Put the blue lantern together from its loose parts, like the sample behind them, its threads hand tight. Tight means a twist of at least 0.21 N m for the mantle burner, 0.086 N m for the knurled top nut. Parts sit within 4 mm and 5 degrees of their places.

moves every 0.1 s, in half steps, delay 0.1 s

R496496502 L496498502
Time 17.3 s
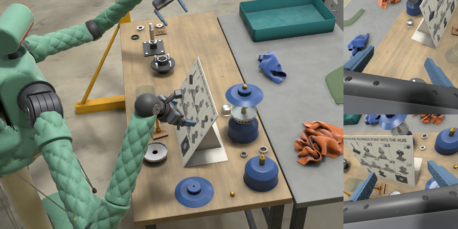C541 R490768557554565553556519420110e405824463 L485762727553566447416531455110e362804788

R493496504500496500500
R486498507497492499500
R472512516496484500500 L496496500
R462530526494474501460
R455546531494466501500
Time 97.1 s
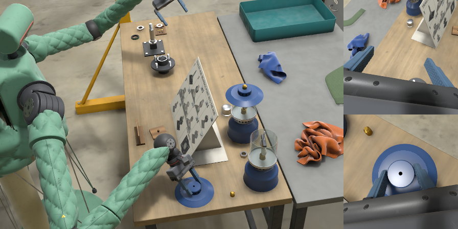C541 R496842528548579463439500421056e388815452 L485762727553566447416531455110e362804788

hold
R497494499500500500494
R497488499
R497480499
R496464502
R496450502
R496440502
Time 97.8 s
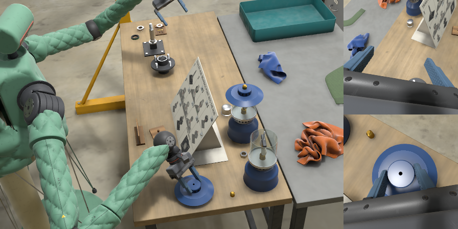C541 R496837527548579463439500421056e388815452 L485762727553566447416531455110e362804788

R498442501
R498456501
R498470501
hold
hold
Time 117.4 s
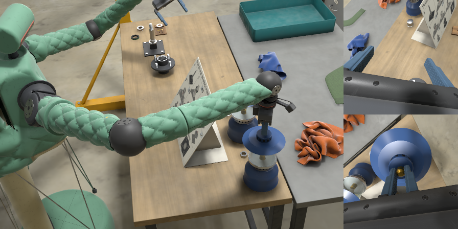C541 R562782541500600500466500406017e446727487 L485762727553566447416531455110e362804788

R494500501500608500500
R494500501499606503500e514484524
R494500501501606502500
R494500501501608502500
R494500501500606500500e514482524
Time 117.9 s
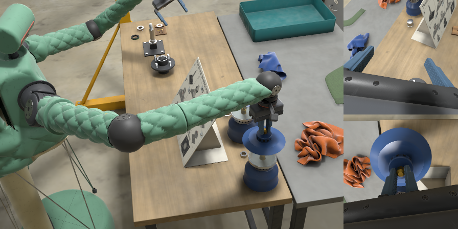C541 R562782541500600500403500475017e445723488 L485762727553566447416531455110e362804788

R494500501498608501500
R494500501501610502500e515482526
R494500501501602502500
R494500501500566500500
hold
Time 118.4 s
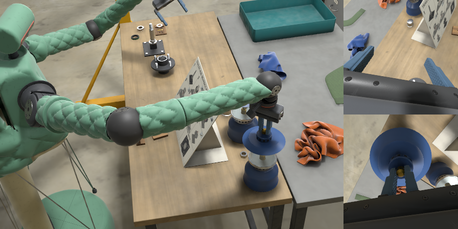C541 R562782541500600500422500562017e444718490 L485762727553566447416531455110e362804788

hold
hold
R494500501501500502514
R494500501501500502512
hold
hold
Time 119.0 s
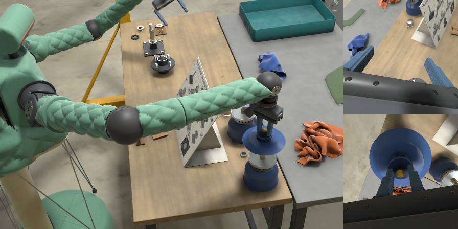C541 R562783541500600500425500566031e444718490 L485762727553566447416531455110e362804788

R496494500500474500500e519508515
R496494500500432500500
R496494500499398498500e521520510
R496494502499388498500
R496496500500386500500
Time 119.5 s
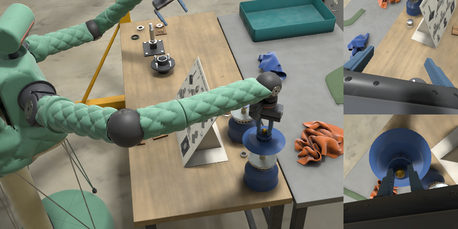C541 R562783541500600500405500530029e445720489 L485762727553566447416531455110e362804788

R496496500500386500500e520516513
R496494500500386500500
R496494500500386500500e520516513
R496494500499388498500
R496496500500386500500
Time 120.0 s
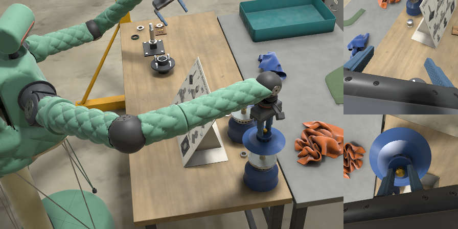C541 R562782541499600500425500434029e445725488 L485762727553566447416531455110e362804788

R496494502500386500500e518512513
R496494502500388500500
R496498500500386500500
R496496500500388500500e516508514
R496494500502388499500
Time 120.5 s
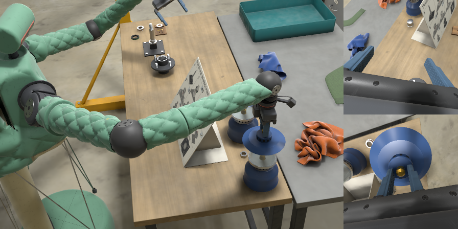C541 R562783541500600499518500402029e446728486 L485762727553566447416531455110e362804788

R496494500502386499500
R496496502500388500500e517506516
R496496502500388500500
R496496502500386500500
R497492499500388500500e516506514
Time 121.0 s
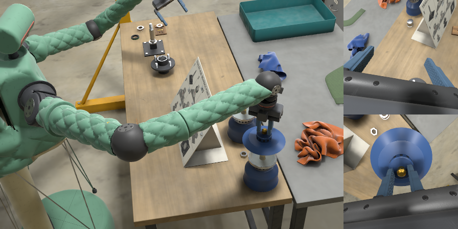C541 R561783541500600500593500464029e446731486 L485762727553566447416531455110e362804788

R496494500500386500500e516508514
R496498500500388500500
R496496502500384500500
R496494500500386500500e516506514
R496494500500388500500
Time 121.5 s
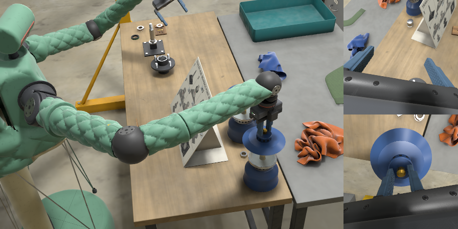C541 R562782541500600500579500561029e447733485 L485762727553566447416531455110e362804788

R496496500500386500500
R496494502500412500500
R496494502500456500500
hold
R496496500
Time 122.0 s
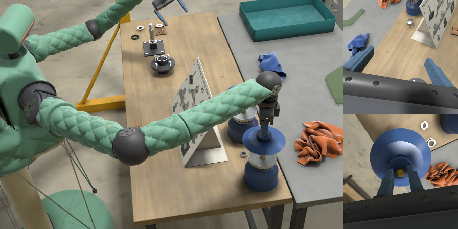C541 R562782541500600500510500599029e447734485 L485762727553566447416531455110e362804788

R496496500500500500483
hold
hold
hold
R496496500500526500500e514500515
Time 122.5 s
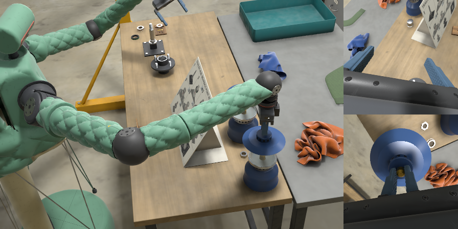C541 R562782541500600500510500599017e447734485 L485762727553566447416531455110e362804788

R496496500500568500493
R496496500500600500504
R496496500499612498500e513490518
R496496500500614500500
R496496500500612500500
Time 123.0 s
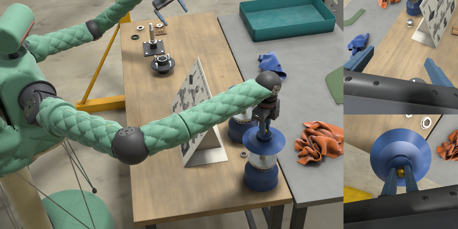C541 R562782541500600500573500568017e447734485 L485762727553566447416531455110e362804788

R496496500500614500500e514486520
R496496500500612500500
R496496500500612500500e514488520
R496496500500612500500
R495496498500612500500e514488520
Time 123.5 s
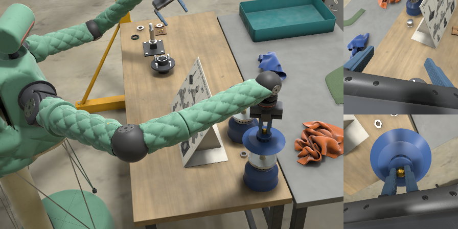C541 R562782542500600500596500472017e446732485 L485762727553566447416531455110e362804788

R493496499498612501500
R493496499498614501500e515486521
R494496501500612500500
R494496501500614500500
R494496501500612500500e513484522
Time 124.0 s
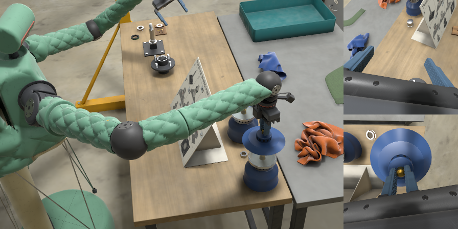C541 R562782541501600500526500404017e446729486 L485762727553566447416531455110e362804788

R494496501501614502500
R494496501501614502500
R494496501500614500500e516484523
R494496501498612501500
R494496501501612502500
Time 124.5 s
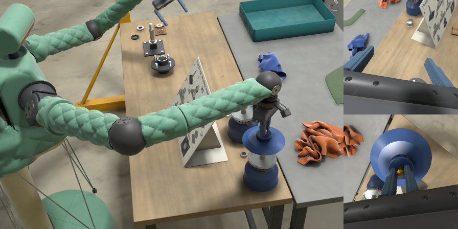C541 R562782541501600500431500427017e445725487 L485762727553566447416531455110e362804788

R494496501501614502500e515482526
R494496501500614500500
R495496503500614500500e515482526
R495496503500614500500
R495496503501614502500e516480528
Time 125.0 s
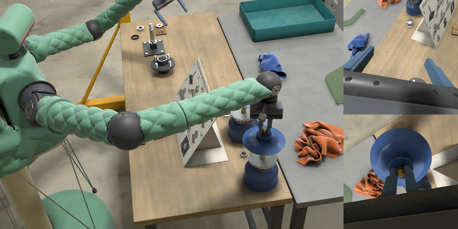C541 R562782541500600500402500520017e445721488 L485762727553566447416531455110e362804788

R495496503501590502500
R495496503500546500500
hold
hold
R495496503500498500515
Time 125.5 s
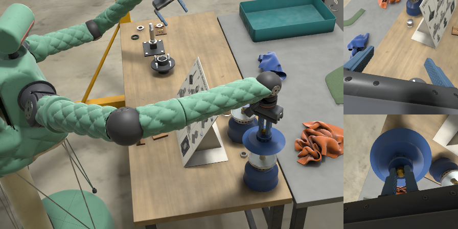C541 R562782541500600500425500566017e444718490 L485762727553566447416531455110e362804788

R495496503500498500512
hold
hold
R496496500500492500500
R497496499500454500500
R497496499500414500500e520518513
